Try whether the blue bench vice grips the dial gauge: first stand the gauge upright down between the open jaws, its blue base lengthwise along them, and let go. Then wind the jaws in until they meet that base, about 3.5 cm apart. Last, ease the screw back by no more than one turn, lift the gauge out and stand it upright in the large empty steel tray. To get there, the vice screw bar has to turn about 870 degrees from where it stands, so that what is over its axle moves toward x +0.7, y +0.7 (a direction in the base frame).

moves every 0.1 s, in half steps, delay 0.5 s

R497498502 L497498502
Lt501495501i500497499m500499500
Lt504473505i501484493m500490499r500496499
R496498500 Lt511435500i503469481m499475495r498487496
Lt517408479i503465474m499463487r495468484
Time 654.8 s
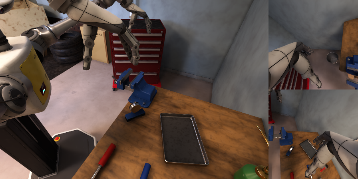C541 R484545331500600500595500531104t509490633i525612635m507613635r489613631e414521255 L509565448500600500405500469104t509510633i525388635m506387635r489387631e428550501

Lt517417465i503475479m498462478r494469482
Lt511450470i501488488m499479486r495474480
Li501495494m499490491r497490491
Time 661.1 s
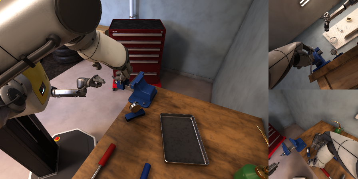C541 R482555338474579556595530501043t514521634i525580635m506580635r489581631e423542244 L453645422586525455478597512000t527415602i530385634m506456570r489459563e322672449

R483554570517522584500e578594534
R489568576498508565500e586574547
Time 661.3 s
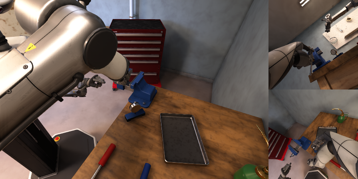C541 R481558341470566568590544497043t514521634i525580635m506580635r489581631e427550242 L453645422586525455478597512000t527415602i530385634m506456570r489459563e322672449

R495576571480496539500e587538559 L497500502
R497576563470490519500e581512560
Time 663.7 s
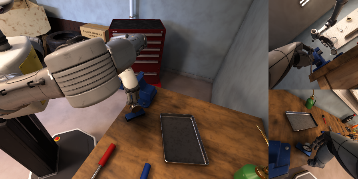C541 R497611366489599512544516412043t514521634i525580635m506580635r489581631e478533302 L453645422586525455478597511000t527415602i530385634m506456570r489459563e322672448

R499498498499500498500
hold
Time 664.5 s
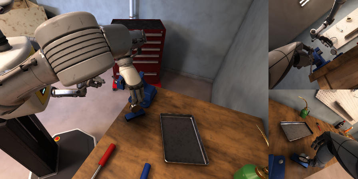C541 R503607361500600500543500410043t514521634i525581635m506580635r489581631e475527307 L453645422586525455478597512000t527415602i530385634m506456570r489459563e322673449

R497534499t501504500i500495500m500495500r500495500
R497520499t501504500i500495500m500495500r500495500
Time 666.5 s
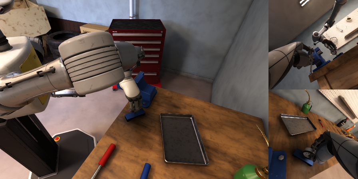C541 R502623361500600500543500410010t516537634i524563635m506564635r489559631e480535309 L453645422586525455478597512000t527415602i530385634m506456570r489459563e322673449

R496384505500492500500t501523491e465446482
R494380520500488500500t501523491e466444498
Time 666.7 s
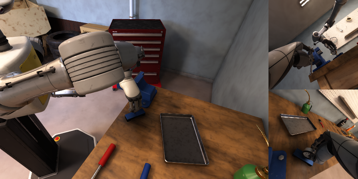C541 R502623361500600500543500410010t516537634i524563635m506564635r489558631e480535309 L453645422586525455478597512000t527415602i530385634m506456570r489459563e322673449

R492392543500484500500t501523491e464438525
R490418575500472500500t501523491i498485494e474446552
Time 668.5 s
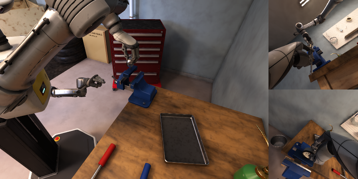C541 R497587408500600500589500454010t516537633i524563635m506564635r489558631e470514336 L453645422586525455478597511000t527415602i530385634m506456570r489459563e322672449

Rt500522492
Rt499522492
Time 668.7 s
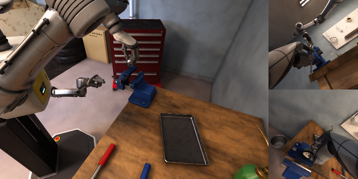C541 R497587408500600500589500454010t516537633i524563635m506564635r489558631e470514336 L453645422586525455478597511000t527415602i530385634m506456570r489459563e322672449

Rt499522491
R494508499499498498500t499522491
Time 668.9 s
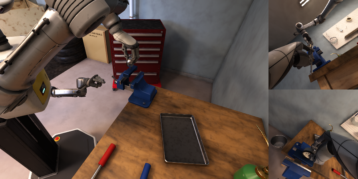C541 R497587408500600500589500454010t516537633i524563635m506564635r489558631e470514336 L453645422586525455478597511000t527415602i530385634m506456570r489459563e322672449

R493526500500496496500t499522492
R493548500498498494500t499522492
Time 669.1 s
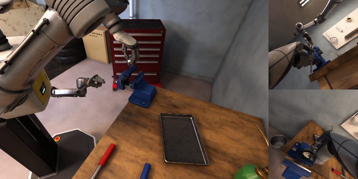C541 R497586407500600500589500454010t516537633i524563635m506564635r489558631e470515335 L453645422586525455478597511000t527415602i530385634m506456570r489459563e322672449

R496562500t499522492
R497564499t499522492
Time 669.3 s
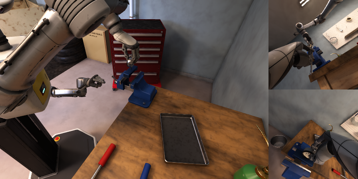C541 R497587407500600500589500454010t516537634i524563635m506564635r489558631e470515335 L453645422586525455478597511000t527415602i530385634m506456570r489459563e322672449

R496554498t499522492
R494540499t499522492
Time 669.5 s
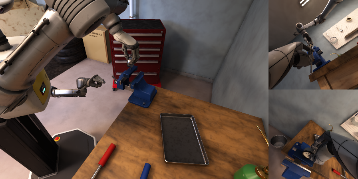C541 R497587407500600500589500454010t516537633i524563635m506564635r489558631e470515336 L453645422586525455478597511000t527415602i530385634m506456570r489459563e322672449

R491528501t499522492
R493518500t499522491
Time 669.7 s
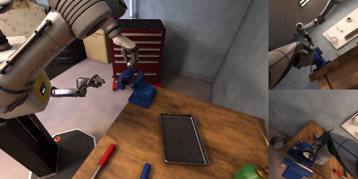C541 R497591407502600500589498455010t516537633i524563635m506564635r489558631e471516337 L453645422586525455478597511000t527415602i530385634m506456570r489459563e322672449

Rt499522491
R497498499t498522492
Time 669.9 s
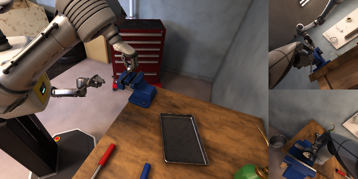C541 R497600408503600499589497455010t516537634i524563635m506564635r489558631e473519339 L453645422586525455478597511000t527415602i530385634m506456570r489459563e322672449

Rt498522492
Rt498522492
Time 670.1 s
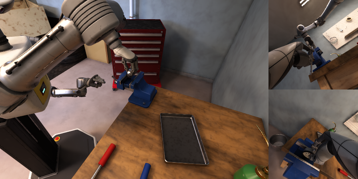C541 R496604408503600499589497455010t516537634i524563635m506564635r489558631e474522340 L453645422586525455478597511000t527415602i530385634m506456570r489459563e322672449

Rt498522492
Rt498522492
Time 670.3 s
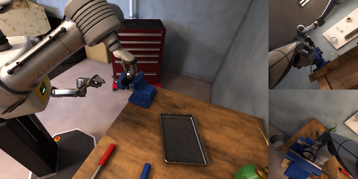C541 R496607408503600499589497455010t516537634i524563635m506564635r489558631e475523341 L453645422586525455478597511000t527415602i530385634m506456570r489459563e322672449

Rt498522492
R499498498t498516495i499490497m500494498
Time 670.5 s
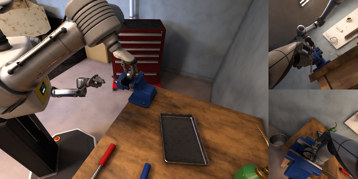C541 R496608408503600499589497455010t516537633i524563635m506564635r489558631e475523341 L453645422586525455478597511000t527415602i530385634m506456570r489459563e322672449

Rt499505499i500497499m500498499
Rt500499500i500501500m500501500
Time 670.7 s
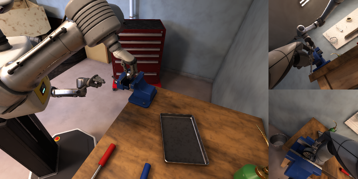C541 R496608408503600499589497455010t516537634i524563635m506564635r489558631e475523341 L453645422586525455478597511000t527415602i530385634m506456570r489459563e322672449

Rr500501500
Ri500501500m500501500r500502500
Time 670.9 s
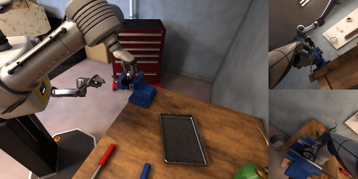C541 R496608408503600499589497455010t516537634i524563635m506564635r489558631e475523341 L453645422586525455478597511000t527415602i530385634m506456570r489459563e322672449

Rt500500499i500501500m500501500r500502500
Rt500497500i500503500m500504500r500504500
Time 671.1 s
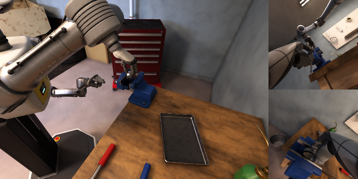C541 R496608408503600499589497455011t516536634i524563635m506564635r489558631e475523341 L453645422586525455478597511000t527415602i530385634m506456570r489459563e322672449

Rt499493500i500507500m500507500r500509500
Rt498490501i500510500m500510500r500509499
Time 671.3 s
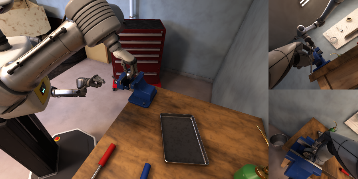C541 R496608408503600499589497455013t516535634i525564636m506564636r489558631e475523341 L453645422586525455478597511000t527415602i530385634m506456570r489459563e322672449

Rt498490500i500511500m500511500r500513500
Rt499493500i500509500m500508500r500512500
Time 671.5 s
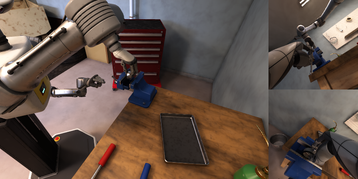C541 R496608408503600499589497455014t516534634i525565636m506565636r489559631e475523341 L453645422586525455478597511000t527415602i530385634m506456570r489459563e322672449

Ri500505500r500510500
hold
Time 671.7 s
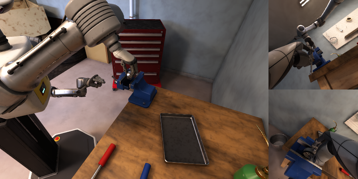C541 R496608408503600499589497455016t516534633i525566636m506567636r489561631e475523341 L453645422586525455478597511000t527415602i530385634m506456570r489459563e322672449

hold
hold
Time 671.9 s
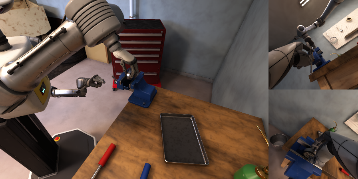C541 R496608408503600499589497455028t515528634i525572636m506572636r489568631e475523341 L453645422586525455478597511000t527415602i530385634m506456570r489459563e322672449

hold
hold
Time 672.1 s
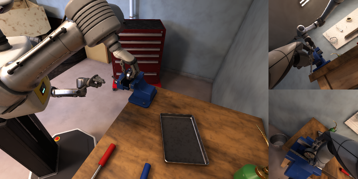C541 R496608408503600499589497455040t514522634i525579636m506579636r489576631e475523341 L453645422586525455478597511000t527415602i530385634m506456570r489459563e322672449

hold
hold
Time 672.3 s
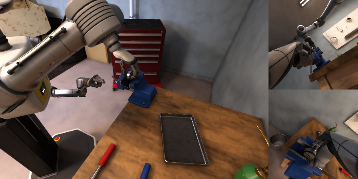C541 R496608408503600499589497455043t514521634i525581636m506580636r489580631e475523341 L453645422586525455478597511000t527415602i530385634m506456570r489459563e322672449

hold
hold
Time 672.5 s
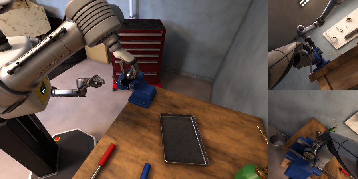C541 R496608408503600499589497455043t514521634i525581636m506580636r489581631e475523341 L453645422586525455478597511000t527415602i530385634m506456570r489459563e322672449

hold
R499494498 L504498495
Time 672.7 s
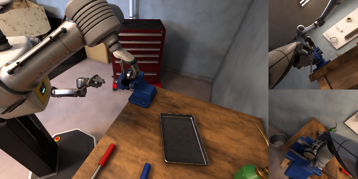C541 R496608408503600499589497455043t514521634i525581636m506580636r489581631e475523341 L453645422586525455478597511000t527415602i530385634m506456570r489459563e322672449

R499478498 L523498483
R499460498 L543498471
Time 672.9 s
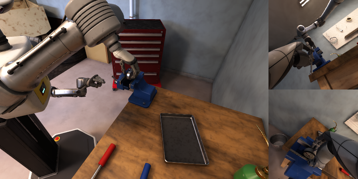C541 R496608408503600499589497455043t514521634i525581636m506580636r489581631e475523341 L453645422586525455478597511000t527415602i530385634m506456570r489459563e322672449

R502448496 L551496465500498500500
R506446494501500502500e486478481 L550496466
R512454493502500503500e490484480 L546496471
R514468491502502503500 L539492480
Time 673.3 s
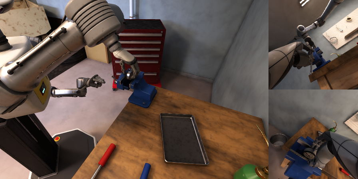C541 R496607408503600499589497455043t514521634i525581636m506580636r489581631e475523341 L453645422586525455478597511000t527415602i530385634m506456570r489459563e322672449

R508482495 L529474501
R503494498501500502500 L522458524
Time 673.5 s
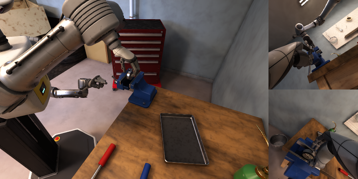C541 R496603408503600499589497455043t514521634i525581636m506580636r489581631e474521340 L457645419586525455478597511000t527415602i530385634m506456570r489459563e327674448

L526452552
L534464573
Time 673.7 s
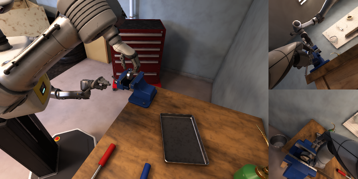C541 R496598408502600500589498455043t514521634i525581636m506580636r489581631e473519338 L463645416586525456478597511000t527415602i530385634m506456570r489459563e333676446

L542494585i498494497e542494547
L543528587i494493496e532498517
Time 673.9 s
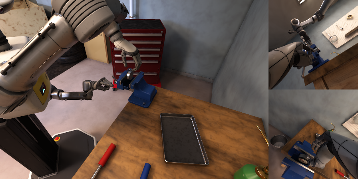C541 R498595407501600500589499455043t514521634i525581636m506580636r489581631e472518336 L467645414586525456478597511000t527415602i530385634m506456570r489459563e338677445

R499500503 L535562570i493496498e517504489
L523586544i493499498e507506470
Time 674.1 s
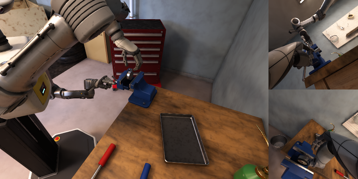C541 R499594407500600501589500454043t514521634i525581636m506580636r489581631e472518335 L470640415586525456478597511000t527415602i530385634m506456570r489459563e342677451

L505596508i490503500e493510448
L488594477i491508503e481510436
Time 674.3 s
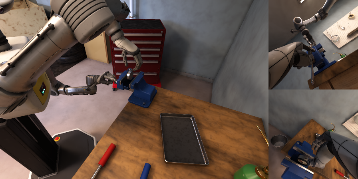C541 R499594406500600501589500454043t514521634i525581636m506580636r489581631e472518335 L473637420586525455478597512000t527415603i536388635m506456570r489459563e347676459

L472574444i493514505e470508429
R497498499 L461548423i496517507e461504430
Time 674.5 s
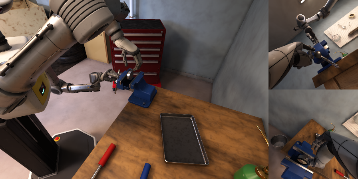C541 R498593406500600501589500454043t514521634i525581636m506580636r489581631e472518335 L477637428586524455479597513000t527415602i539383633m506456570r489459563e350675462

L456512412i501517507e459500438
L459476412i506515506e462496455
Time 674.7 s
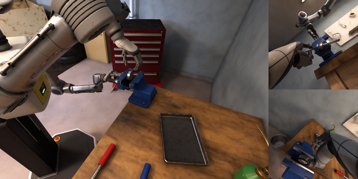C541 R499594407500600501589500454043t514521634i525581636m506580636r489581631e472518335 L481646435586524455479597512000t527415602i537372626m506456570r489459563e351676459

L467440429i508510504e475496483
L479414452i510503502e493498516
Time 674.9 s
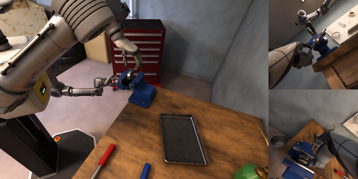C541 R499594407500600501589500454043t514521634i525581636m506580636r489581631e472518335 L480656433586524455479597511000t527415602i529368624m506456570r489459563e349677453

L496404486i509498501e518500555
R499498498 L512406516i508494500e541500583
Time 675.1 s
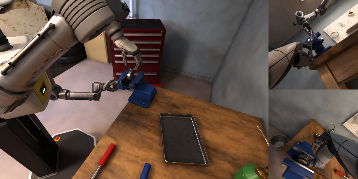C541 R499594407500600501589500454043t514521634i525581636m506580636r489581631e472518335 L476661426586524456478597510000t527415602i521372625m506456570r489459563e345678445

L529426546i506492499e555496595
L541450569i504484496e557492587
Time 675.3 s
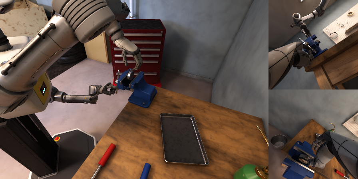C541 R499594407500600501589500454043t514521634i525581636m506580636r489581631e472518335 L472659418586525456477597509000t527415602i520385630m506456570r489459563e340677440

L547488582i501481495e547492560
L544524581i497480495e533496526
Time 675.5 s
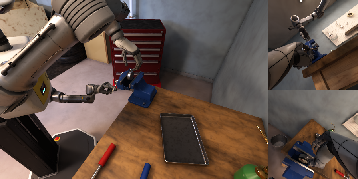C541 R498594407500600501589500454043t514521634i525581636m506580636r489581631e472518335 L470654414586525456477597510000t527415602i522393633m506456570r489459563e339677440

R498500501 L534560569i492489497e517502494
L521584544i490495499e506506468
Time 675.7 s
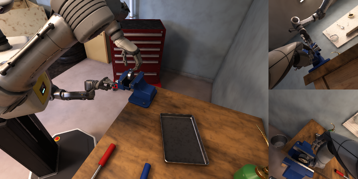C541 R498594407500600501589500454043t514521634i525581636m506580636r489581631e472518335 L471642415586525456477597511000t527415602i530400635m506456570r489459563e342677448

L504596510i490499500e493510448
L489594479i493503502e481510436
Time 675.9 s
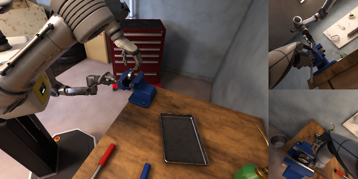C541 R498593406500600501589500454043t514521634i525581636m506580636r489581631e472518335 L475637421586525455479597512000t527415602i537399635m506456570r489459563e348676457

L473576446i494507504e470508429
L462550425i497512507e461504430
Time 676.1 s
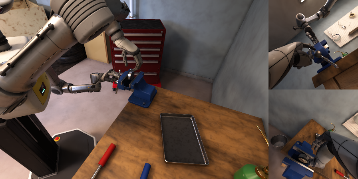C541 R499594406500600501589500454043t514521634i525581636m506580636r489581631e472518335 L480639429586525455479597513000t527415602i541381630m506456570r489459563e351676461

L456512412i500515509e457500440
R496496498 L456476412i504517509e461498453
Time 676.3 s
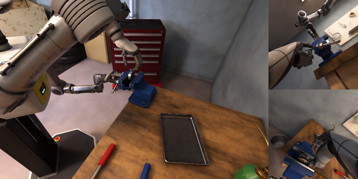C541 R499594407500600501589500454043t514521634i525581636m506580636r489581631e472518335 L482646434586524455479597513000t527415602i538370625m506456570r489459563e352676458

L465440425i508517509e474498481
L479416447i511512505e493498516
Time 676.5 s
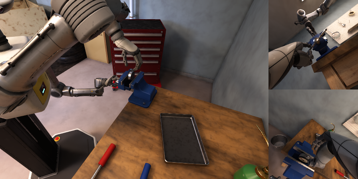C541 R499594407500600501589500454043t514521634i525581636m506580636r489581631e472518335 L481655432586524456479597511000t527415602i531363621m506456570r489459563e350677452

L495402484i510505502e519500557
L512406516i509500500e542500585
